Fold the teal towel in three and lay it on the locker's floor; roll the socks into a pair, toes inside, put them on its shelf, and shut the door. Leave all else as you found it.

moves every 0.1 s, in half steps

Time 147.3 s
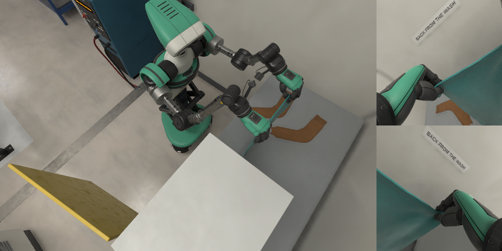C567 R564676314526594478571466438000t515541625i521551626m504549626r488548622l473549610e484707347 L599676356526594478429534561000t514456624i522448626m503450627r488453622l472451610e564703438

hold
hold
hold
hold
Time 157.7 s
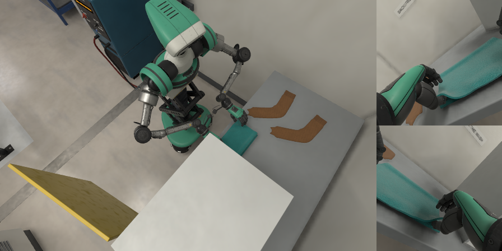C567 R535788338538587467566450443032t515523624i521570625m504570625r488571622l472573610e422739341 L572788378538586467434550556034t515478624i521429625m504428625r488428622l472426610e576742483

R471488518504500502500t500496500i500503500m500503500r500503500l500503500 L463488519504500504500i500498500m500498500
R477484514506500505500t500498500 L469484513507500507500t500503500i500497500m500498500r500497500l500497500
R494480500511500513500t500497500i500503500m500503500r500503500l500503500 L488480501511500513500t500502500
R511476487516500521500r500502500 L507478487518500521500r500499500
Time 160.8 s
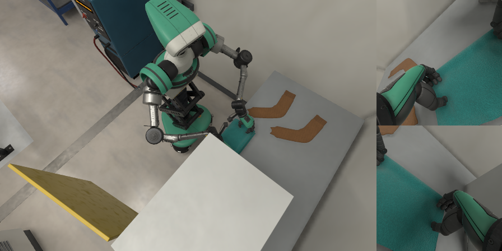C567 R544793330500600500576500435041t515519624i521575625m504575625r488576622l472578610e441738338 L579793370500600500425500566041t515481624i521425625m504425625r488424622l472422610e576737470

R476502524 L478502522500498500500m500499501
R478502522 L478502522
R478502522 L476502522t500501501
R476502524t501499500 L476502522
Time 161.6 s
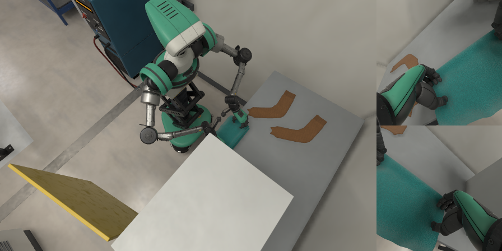C567 R535794339500600500576500435041t515519624i521575625m504575625r488576622l472578610e433737338 L570793379500600500424500565041t515480625i520425626m504425626r488424622l472422610e577739477

Rt500499500 L489502509t500502500i500501499m500501499
hold
hold
R500500500
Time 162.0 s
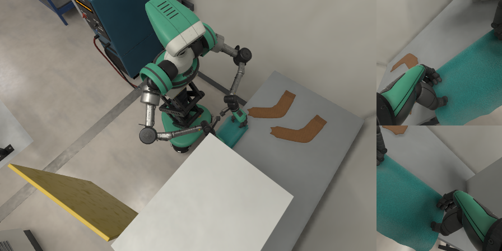C567 R535794340500600500576500435041t515519624i521574625m505574625r488576622l472578610e432737338 L569794380500600500424500565041t515481624i521426625m504426625r488425622l472422610e577740478

Li501500500m500500501
Rm499501500
Rt499499500 Lm500499501
Li500499500
R500500500500500498500t499497500i499503500m500503500r500502500l500502500 Lt500504500i500497501m501497500r500498500l500498500
R498494504498500496500t500492500i499508500m500508500r500507500l500507500 L496494502496502496500t500509500i500491501m501491500r500493500l500494500
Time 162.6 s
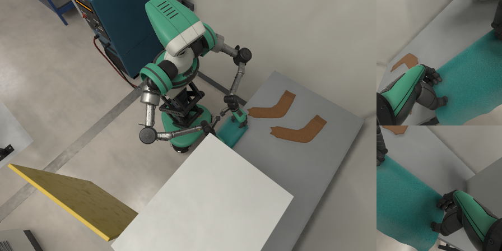C567 R535794340500600500576500435042t515518624i521575625m504575625r488576622l472578610e432737338 L569793380500600500424500565042t515482624i521425625m504425625r488424622l472422610e577740478

R495486508493498493500t500495500i500505500m500505500r500502500l500502500 L490486505493504493500t500505500i500495501m500495500r500498500l500498500
R489472517489494485500t500491500i500509500m500509500r500506500l500505499 L483474507487506485500t500510500i500491500m500491500r500495500l500495500
R486462523482490477500t500497500i500502500m500503500r500502500l500502499 L475462510482510479500t500504500i500498500m500498500r500498500l500498500
R478458528480490474500t500494500i500506500m500506500r500507500l500508500 L469460515478510476500t500506500i500495500m500494500r500492500l501493499
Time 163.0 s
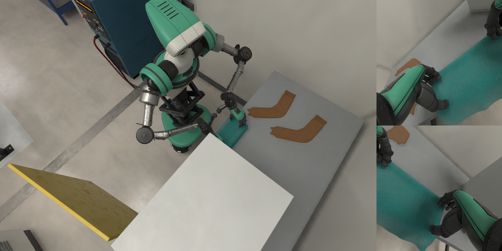C567 R533789343510599492577487438059t515510624i521584625m504584625r488582622l472584609e426736338 L566789381509599491428513568060t515491625i521416626m505416625r488418622l472416610e578739481

R474464532478492472500t500499500i500501500m500501500r500503500l500502500 L465464519476510474500t500501500i500498500m500498500r500495500l501496500e502500526
R471476532478494470500t500494500i500507500m500506500r500508500l500506499 L462478525474506474500t500506500i500493500m499493500r500491500l500493499e498508526
R467490533476496470500t500498500i500502500m500501500r500502500l500502500 L462488527472504472500t500502500i500497499m499497500r500497500l500499500e492516525
R463500533475498468500t500493500i500506500m500506500r500507500l501503499 L460498531472502472500t500507500i500493500m500493500r500493500l500494498e488526523
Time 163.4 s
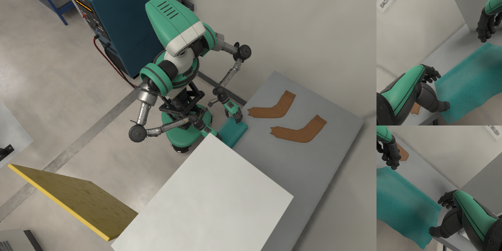C567 R528783348531592477575462445068t515505624i521589625m504588625r487589622l472591608e416734340 L560783385526593473436538566070t515495625i521411626m504411625r487410622l472410609e577741487

R461504535477500468500t500498500i500501500m500502500r500502500l500501500 L459502533472500472500t500503500i500497500m500497500r500498500l500497499e485530519
R459506535477500468500t500493500i500507500m500507500r500507500l500506498 L461506535472500472500t500506500i500494500m500494500r500494500l500494497e483532515
R461508533477500468500 L463508533472500472500e481532512
R466520529475500468500 L466518529472500472500e478534506
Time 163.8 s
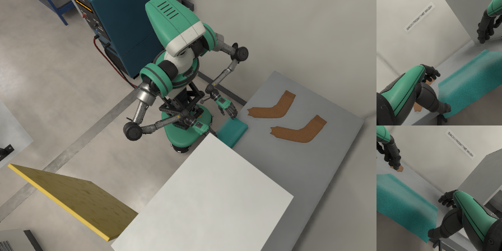C567 R521783355550578463563438454081t515499624i521595626m504595625r487595622l473594607e408736344 L552783391543578455446562556082t515501625i521405626m504405626r487404622l473406607e574747490

R472534524475500468500 L470532524472500470500e474536500
R478550520477500468500 L478548520472500470500e471540492
R481560516477500468500 L481560516472500472500e467542487
R487564511478500470500 L487564511472500474500e466542481
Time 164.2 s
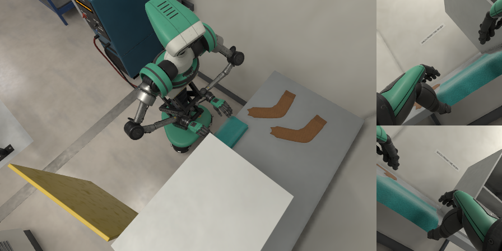C567 R516791358566558452547418466083t515497624i521596625m504596625r487596622l473595607e408745349 L548791395557558442460582542083t515502625i521404626m504404625r487403622l473407608e569755489

R495558506480500472500 L493558507474500476500
R506544498484498477500 L506544496480500482500
R517528487489498485500 L517528485487500487500
R528516476493500491500 L530514476493500491500
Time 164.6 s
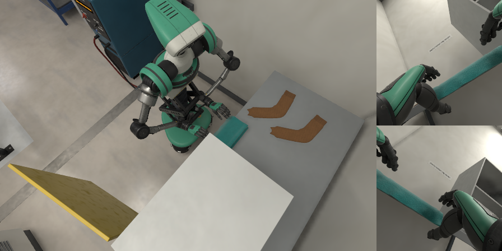C567 R517799358574541447533409476083t515497624i521596625m504596625r487596622l473595607e414754354 L548799394563541435471591529083t515502625i521404626m504404625r487403622l473407608e563761485

R534510471496502494500 L534510471496500494500
R536506471498502496500 L536506471496500496500
R532504471498500496500e526506494 L532504473
R524502478498500496500 L526502480498500498500
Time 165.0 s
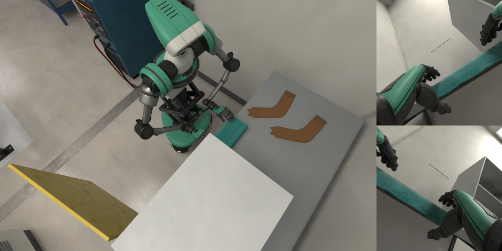C567 R524801352576535445528406479083t515497624i521596625m504596625r487596622l473595607e419757354 L555801388565536433475593525083t515502625i521404626m504404625r487403622l473407608e563761482

R517500485498500498500 L517502485498500498500
R509500493 L507500493
hold
L500500500
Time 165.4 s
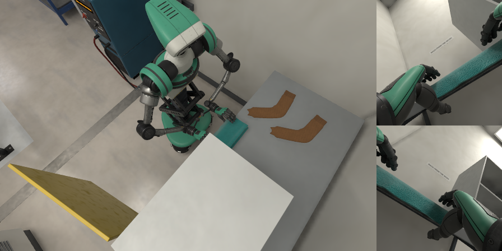C567 R527801350576534445527406480083t515497624i521596625m504596625r487596622l473595607e421758354 L558801386565534433476594524083t515502625i521404626m504404625r487403622l473407608e563761481

L500500500
Rt500502500i500498500m500497500r500499500l499500500 Lt500499500i500501500m500502500r500501500l499499500
R500500498t501505500m500498500r500497500 L500500498502500500500t500496500m500501500r500503500
R502498498500500502500t501517501i500492501m500495500r500494500l500497501 L502500498t501484501i499508501m500504500r500505500l499501500
R502496496t500503500i500497500r500497500 L502496496t500498500i500503500m500504500r500503500
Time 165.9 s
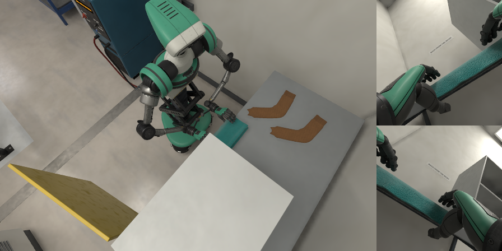C567 R527801350576535445528406480073t515504625i521593626m504593625r487593622l473592608e421757353 L558801386565535433476594525076t515497625i521406626m504406625r487406622l472407608e563761481

R502494498502500502500t500506500i500496500r500495500l500497501 L504494498502500502500t500498500i500503500m500505500r500504500l500503501
R502494498502500502500t501518498i500490500m500493500r500494500l499498500 L502494498t499501499i500501499m500505500r500504500
R504494498502500504500t500501499i500498499m500496500r500497500l499499500 L504494498502500502500i500503500m500505500r500504500l500504501e508492495
R502494498t500497499i500497499m500496500r500496500l499500499 L502494498502500502500t500498500i500503500m500505500r500504500l500504501
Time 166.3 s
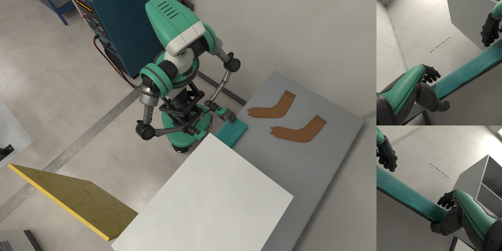C567 R527800349575537445530407478052t516518624i521584626m504586625r488587622l473585610e420756353 L558800385565536433475593526067t515494625i521411626m504412625r487411622l472410609e564760481

R502494498t499494500i500499500m500498500r500498500l499503499 L502494498502500502500t500496500i500504500m500505500r500504500l500505500
R500496500502500502500t500502500i500498500m500499500r500493500l499499499 L500496500502500502500m500505500r500505500l500504500
R500494502t500514499i500494500m500498500r500495500l499498499 L500494502502500502500t500497500i500504500m500505500r500505500l500505500
R498494502502500502500t500503500i500496500m500496500r500497500l499503498 L498494502t500496500i500504500m500504500r500505500
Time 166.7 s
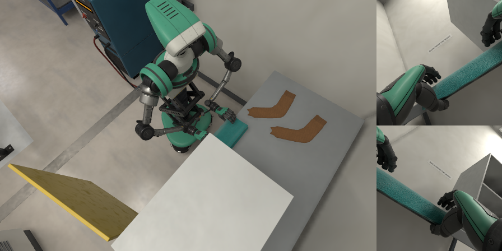C567 R527799349575538446531408477056t515513624i521583625m504585625r488582622l473582611e420756352 L559799385565538434474592528060t515490625i521414626m504418626r488416622l472416609e565759481

R498494502500500502500t500502500i500495500m500495500r500496500l500502498 L498494502502500502500i500504500m500505500r500505500l500505500
R498496502500500504500i500496500m500495500r500495500l500499499 L498496500t500496500i500505500m500504500r500505500
R498496502t500503500i500495500m500495500r500495500l500495500 L498496500502500502500t500496500i500505500m500505500r500505500l500505500
R498496502502500502500i500495500m500495500r500496500l500495500 L498496502502500504500t500496500i500505500m500504500r500505500
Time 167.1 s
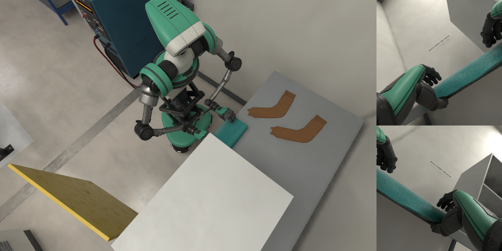C567 R527798349574540446533408477044t515518624i521576625m504578625r488577622l473581609e419755352 L558799385564540434473592529048t515486625i521421626m504424626r488423622l472422609e565758482

R496496502502500502500t500503500i500495500m500495500r500495500l500495500 L498494502t500496500i500505500m500505500r500506500l500505500
R496496502502500504500t500503500i501496500m500495500r500495500l500495500 L498496502502500502500t500496500i500506500m500504500l500504500
R496496502502500504500i501495500m500495500r500495500l500495500 L496496502502500502500t500494500i500506500m500505500r500505500l500505500
R498496502502500504500t500503500i500496500m500495500r500496500l500495500 L496496504502500504500i500506500m500504500r500504500l500504500
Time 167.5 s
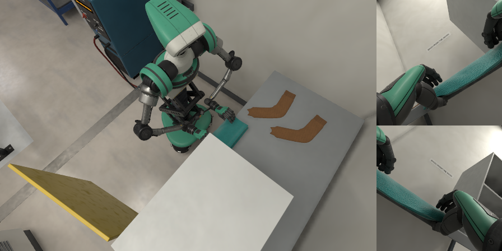C567 R526798350573543447535409475035t515521624i521570625m504572625r488571622l473575609e418754351 L558798386563542435471591531037t515481625i521428626m504430626r488429622l472427609e566758483

R498496502502500504500t500503500i500495500m500495500r500495500l500495500 L496496504502500504500t500495500i500506500m500505500r500505500l500505500
R496496504502500502500t500503500i500496500m500495500r500496500l500495500 L496498502504500502500t500495500i500506500m500504500r500504500l500504500
R496496504502500502500t500505500i500495500m500495500r500495500l500495500 L496496502504500502500t500495500i500506500m500505500r500505500l500505500
R494498502502500502500i500496500m500495500r500496500l500495500 L496496502t500494500i500505500m500504500
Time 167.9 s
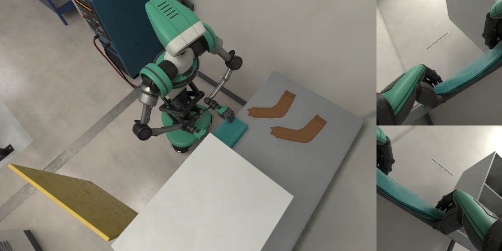C567 R526797351572545447536410474027t515524624i521565625m504566625r488566622l473569609e417753351 L557798386562545436469589533026t515476625i521434626m504434626r488434622l472432609e566757484

R496498502502500502500t500504500i500495500m500495500r500495500l500495500 L496498504502500502500t500494500i500505500m500505500r500505500l500505500
R494498504502500502500t500504500i500495500m500495500r500494500l500495500 L494498504t500494500i500507500m500506500r500506500l500505500
R495498506t500504500i500495500m500495500r500494500l500495500 L494498504502500502500t500494500i500507500m500506500r500506500l500505500
R496498504500500502500t500505500i500494500m500494500r500494500l500495500 Lt500493499i500508499m500507499r500506499l500505500
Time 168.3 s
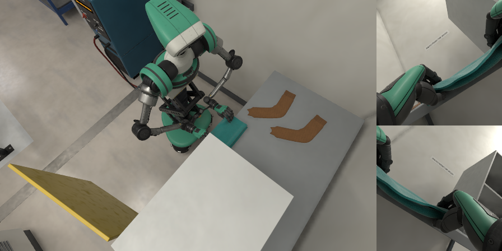C567 R525797351572546448537411473016t516529624i521560626m504560626r488558622l473562609e416752351 L556797387562547437468589534014t515469625i521441627m504441626r488442622l472439609e567757484

Rt499505500i500494500m500494500r500494499l500495500 Lt500492499i500509499m500507499r500506499l500505500
Rt499506499i500493499m500494499r500494499l500495500 Lt500497499m500507499r500506500l501505500
Rt499507500i500492499m500493499r500494500l500495500 Li500503499m500507499r500505500l501505500
Rt500508499i500492498m500493499r500495500l500495500 Lm500508499r500506500l500505500
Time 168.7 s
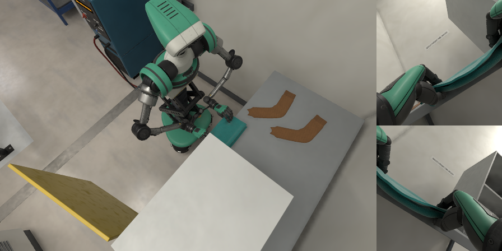C567 R525796352572547448538412473010t515530625i522555626m504555626r487552622l473556609e416752351 L556797387562547437468588534009t516469625i521445627m504446627r487447622l473446609e567757484

Rt500503499i499497499m500493499r500495500l500495500 Lm500508499r500506499l500505500
Rt500513497i499492498m501496498l500495500 Lt501479493i499514495m501506496l500504500
Rt502531489i498483494m501492495 Lt504463484i498523491m501510493
Rt505545478i497475488m501488492 Lt506453474i497529486m502514491
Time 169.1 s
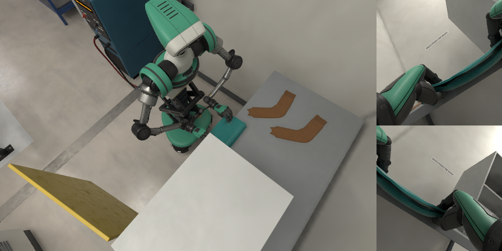C567 R525796352572546448538411473006t516532625i522553627m504554626r487549623l472550609e415752351 L556796387562546437468589534005t516466625i521446626m503447626r487451622l472451609e567757484

Rt506548472i496472485m501485491
Rt506548472m502485492 Lt507455474i498529485m503515492
hold
Rt505546473i496471485 Li497530485m503516492
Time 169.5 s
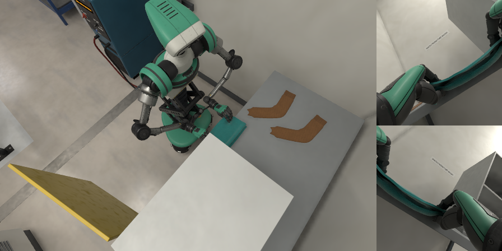C567 R525796352572546448537411473004t517535625i522554627m505553626r487549623l473549609e415752351 L556796387562546437468589534003t516465624i521446626m506447626r487451622l472451609e567757484

L502504500500500502500
Lt505455474
hold
R500506498502500502500 Lt506454473m501516491
